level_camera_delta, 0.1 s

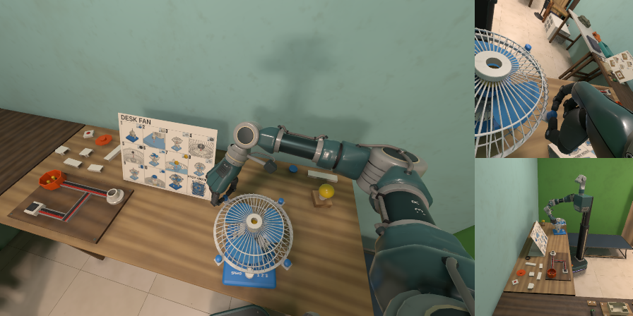R -41 535 302, -1 100 0, -76 -1 -65, 3, tips 17 34 106, 22 60 107, 7 45 63, -10 43 56, -22 42 51. Base. Camera 723, 0 75 66, 100 0 0

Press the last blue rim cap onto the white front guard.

R500503500500500500497t504516492i500484490m500500500r500500500l500500500 B500500500
